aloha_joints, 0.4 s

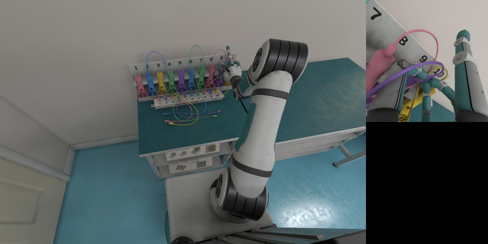R joints 26 42 108 -28 -62 112, 765 -226 196, 100 -3 -1, -3 -99 -14, 9, tips 0 -13 132, 95 -31 143, 5 12 132, -8 10 132, -100 -32 140. Torso joints 622. Base. Head -10 56. Camera 13 174 756, 55 -10 -83, -17 -99 0
[0.451, 0.727, 1.879, -0.484, -1.081, 1.950, 0.06, 0.000, -0.013, 0.132, 0.095, -0.031, 0.143, 0.005, 0.012, 0.132, -0.008, 0.010, 0.132, -0.100, -0.032, 0.140, 0.622, 0.000, 0.000, 0.000, -0.172, 0.973]

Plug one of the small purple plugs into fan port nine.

[0.461, 0.735, 1.882, -0.496, -1.087, 1.962, 0.00, 0.000, -0.005, 0.126, 0.099, -0.033, 0.140, 0.002, 0.004, 0.127, -0.003, 0.004, 0.127, -0.100, -0.032, 0.140, 0.622, 0.000, 0.000, 0.000, -0.172, 0.973]
